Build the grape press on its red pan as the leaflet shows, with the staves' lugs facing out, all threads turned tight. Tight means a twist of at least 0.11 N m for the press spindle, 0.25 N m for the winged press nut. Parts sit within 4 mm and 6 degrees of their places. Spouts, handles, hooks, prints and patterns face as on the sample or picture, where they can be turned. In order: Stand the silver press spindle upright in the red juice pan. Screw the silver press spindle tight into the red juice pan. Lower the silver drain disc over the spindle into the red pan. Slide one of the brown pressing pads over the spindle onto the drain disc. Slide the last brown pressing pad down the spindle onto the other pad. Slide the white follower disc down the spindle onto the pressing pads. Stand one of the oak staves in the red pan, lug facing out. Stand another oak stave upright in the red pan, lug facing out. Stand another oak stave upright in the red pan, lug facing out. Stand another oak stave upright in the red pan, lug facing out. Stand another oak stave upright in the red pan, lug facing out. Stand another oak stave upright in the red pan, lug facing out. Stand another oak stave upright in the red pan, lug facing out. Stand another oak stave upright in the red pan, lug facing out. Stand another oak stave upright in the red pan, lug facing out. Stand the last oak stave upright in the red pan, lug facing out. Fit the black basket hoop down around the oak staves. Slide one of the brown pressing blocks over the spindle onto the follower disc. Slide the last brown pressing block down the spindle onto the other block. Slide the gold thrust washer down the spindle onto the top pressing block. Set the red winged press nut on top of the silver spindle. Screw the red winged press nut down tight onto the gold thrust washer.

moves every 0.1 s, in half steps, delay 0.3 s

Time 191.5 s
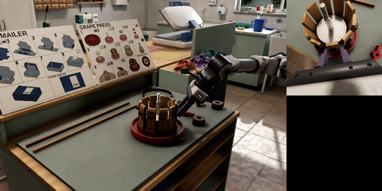C521 R534607475443582504507500600035e645571516

R511448551497530490500e495460502
R505466579495546485500
R502490601494560483500
R503514614490570481500
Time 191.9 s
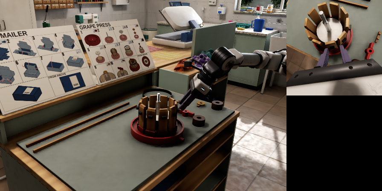C521 R537600477445583508513500599035e647565516

R504528618488572481500
R503538620485574482500
R504540618485574484500
R503540616481576487500
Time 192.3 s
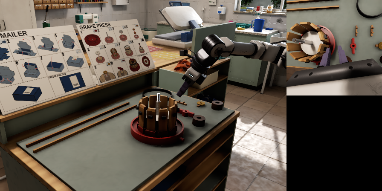C521 R537596497461589522552501586023e644557517

R501538615480576491500e454518503
R501540613479574494500e452524502
R500540611478574496500e453524500
R499538608479572499500e449522499
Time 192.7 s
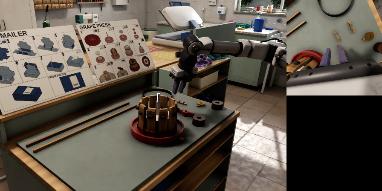C521 R538604522486596525589501546023e636556517

R497536601480568501500e448524498
R496532588483558505500
R496528569485546505500
R496518545492530504500
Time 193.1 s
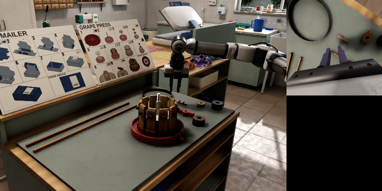C521 R538612548501599511599501487023e623563517

R497510526497516503500
R496504511499506502500
R499502504
hold
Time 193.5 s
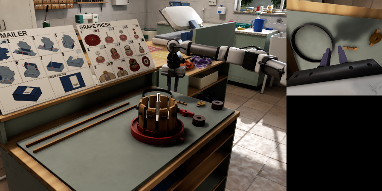C521 R537617561500600501591501460023e616565516

hold
hold
R500512500
R500526500500502500500
R500538500
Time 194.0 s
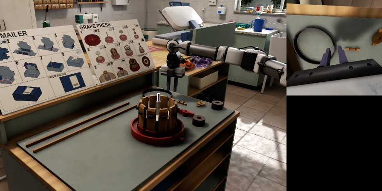C521 R536617562499600501590501457023e615565516

R499540502
R497530501
R498516499
R500506500
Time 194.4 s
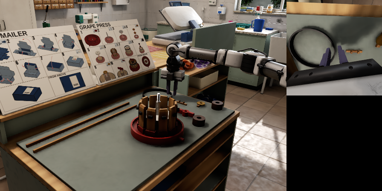C521 R536623562499600501590501456023e615567516

hold
R500500500500500500476
hold
hold
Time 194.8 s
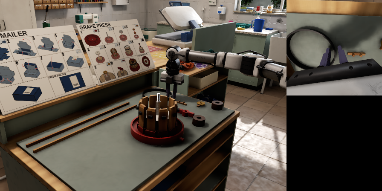C521 R536626562499600501590501456023e615569516

R500502500
hold
hold
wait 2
R501494498
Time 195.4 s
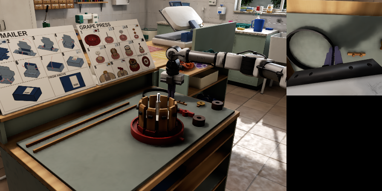C521 R536627562499600501590501456003e615569516

R499486496500498500500
R496470482500490500500
R494456464500480500500
R491440443501470503500
R489430426499460502500
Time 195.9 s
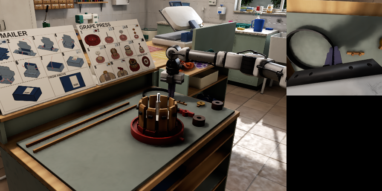C521 R536625562500600501591501458003e615569516

R489424413500454500500
R487424406500450500500
R486424403500450500500
R488422404498450499500
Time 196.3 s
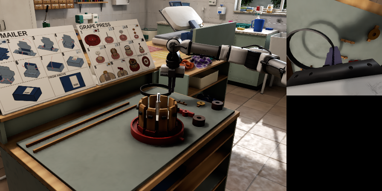C521 R534612548499600501598501481003e619564517

R486422403498450499500e496444494
R486426403497448501500e497428490
R487438402497448501500e491432488
R485454401498448499500
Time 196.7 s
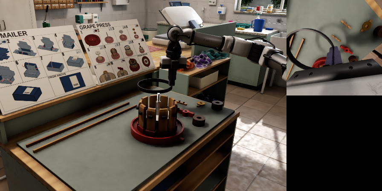C521 R532596528499600501598500518003e621556517

R484482405500450500500
R485508412499452502500
R489526426497460501500
R491532442498470499500
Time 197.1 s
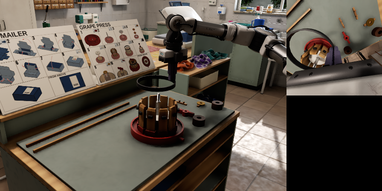C521 R529585507500600501585500553003e619543515

R495528462500480500500
R497516480499488502500
R497504490
hold
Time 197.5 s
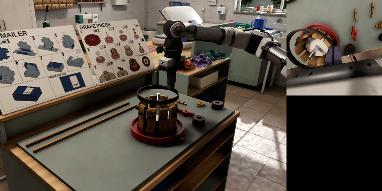C521 R527591492500600501567499574003e614546514

hold
R500500500
hold
hold
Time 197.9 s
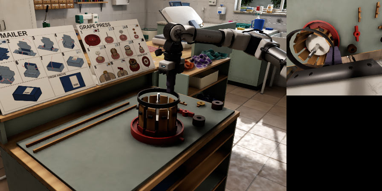C521 R527592491499600500565500576003e614547515

hold
R500502500
R500506500497500501500
R501512498
R501514498500500500500
R500512500503500497500
R498508499506500496500
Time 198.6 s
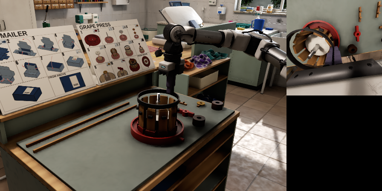C521 R527593491499600499565501576003e614548515

R500504500506500496500
R500504500503500497513
R500502500503500499500
hold
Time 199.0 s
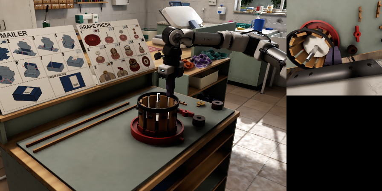C521 R527596491502600503565497576003e613548514

hold
hold
hold
hold
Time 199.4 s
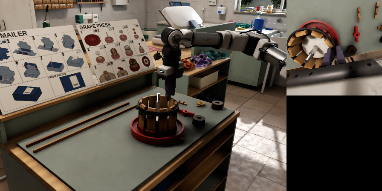C521 R527596491503600504565495576016e612547514

R502496501
R509490505
R524486517
R542488530500500500540
R564500547498500499540
R583512558497500501540
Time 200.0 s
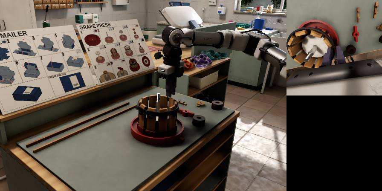C521 R528595492503600504565495576016e613547514

R593524566497500501540
R595532567497500501540
R595538567497500501536
R597540567
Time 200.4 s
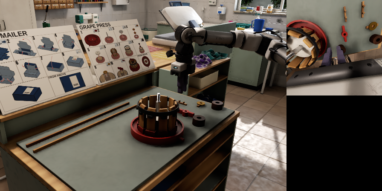C521 R543596502502600503565496576024e627548516

R597542567
R598540565499500502500
R594538564497500501500
R588538562
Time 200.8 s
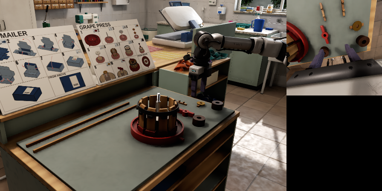C521 R563604516501600502565498576067e650554515

R573532552500500500500
R558526540499500502500
R539516527
R522508515
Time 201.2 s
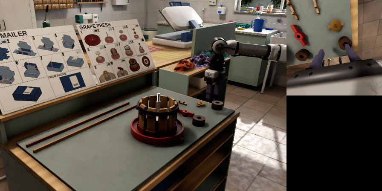C521 R582612530500600500565500576067e668560510

R509504505
hold
hold
hold
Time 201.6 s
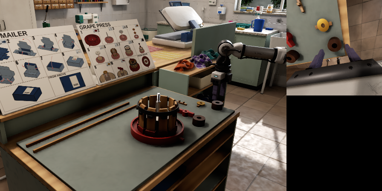C521 R589615535499600500565501576067e675562506

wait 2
R499508502
R499518502
R498530499
R498538499e496528501
R498536499e497526501
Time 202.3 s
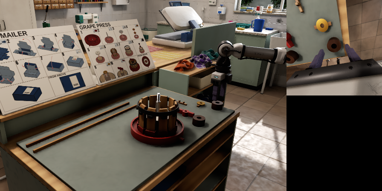C521 R589616535499600500565500576067e676563506

R500530500
R500518500
R499506502
R500504500
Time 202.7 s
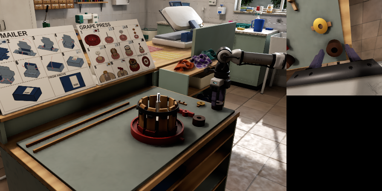C521 R589624535499600500565501576067e675567506

hold
R500500500498500499460
R500500500498500499460
R500502500500500500460
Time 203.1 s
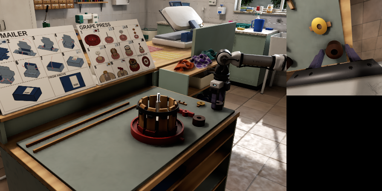C521 R589625535499600500565501576067e675568506

R500502500500500500460
R500500500500500500460
R500500500500500500490
R500500500500500500490
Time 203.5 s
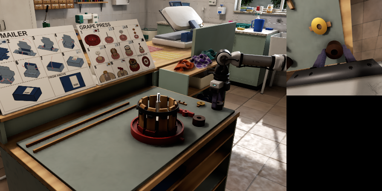C521 R589625535499600499565501576050e675568506

R500500500500500500490
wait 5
R498496499
R495488496
R483476488
R467464475
R447456459
R431450445
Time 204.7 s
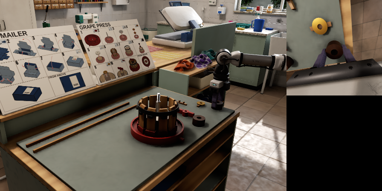C521 R589624535499600499565501576049e675568507

R419448436
R414448432
R412448432
R411448434
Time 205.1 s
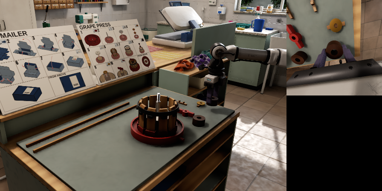C521 R578615527500600500565501576049e667563510

R411448434
R412448432
R412448432
R412448432
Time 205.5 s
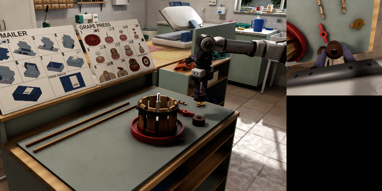C521 R560604512500600500565500576049e650556515

R412450432
R412450432
R414454432
R419462436
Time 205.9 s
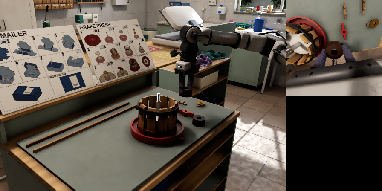C521 R542593498500600499565500576049e629548516

R430474447
R444486456
R462494471
R478500484
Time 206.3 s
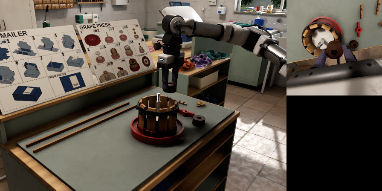C521 R523584484500600499565501576049e608542512

R491502495
hold
R500500500
hold
